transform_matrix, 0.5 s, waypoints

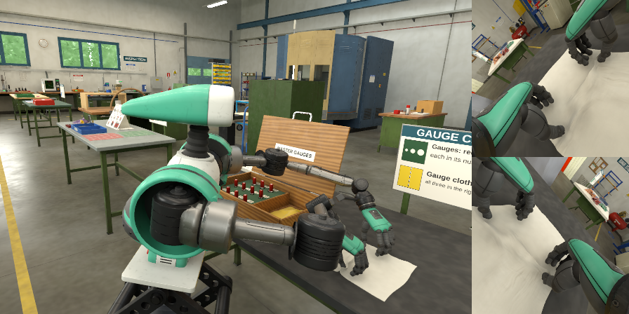R 523 63 15, 3 0 -100, 91 -41 3, 20, tips 15 30 123, 21 64 125, 4 66 125, -12 59 122, -28 62 109. L 640 175 18, 2 -7 -100, -36 93 -8, 51, tips 19 -8 125, 21 -74 125, 4 -75 125, -13 -75 122, -28 -77 109. Base. Camera 192 -772 573, -4 97 -25, 100 5 3
right matrix: 0.413 0.910 0.030 0.523 0.911 -0.413 0.003 0.063 0.015 0.026 -1.000 0.015; gripper: 0.020; thumb: 0.015 0.030 0.123; index: 0.021 0.064 0.125; middle: 0.004 0.066 0.125; ring: -0.012 0.059 0.122; little: -0.028 0.062 0.109
left matrix: -0.931 -0.365 0.023 0.640 -0.365 0.928 -0.073 0.175 0.006 -0.076 -0.997 0.018; gripper: 0.051; thumb: 0.019 -0.008 0.125; index: 0.021 -0.074 0.125; middle: 0.004 -0.075 0.125; ring: -0.013 -0.075 0.122; little: -0.028 -0.077 0.109
base: 0.000 0.000 0.000

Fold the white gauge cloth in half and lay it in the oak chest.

right matrix: 0.413 0.910 0.027 0.525 0.911 -0.413 0.003 0.063 0.014 0.023 -1.000 0.013; gripper: 0.022; thumb: 0.015 0.028 0.124; middle: 0.004 0.067 0.125
left matrix: -0.933 -0.359 0.028 0.654 -0.360 0.929 -0.085 0.159 0.005 -0.090 -0.996 0.009; gripper: 0.029; thumb: 0.011 -0.032 0.122; ring: -0.012 -0.075 0.122
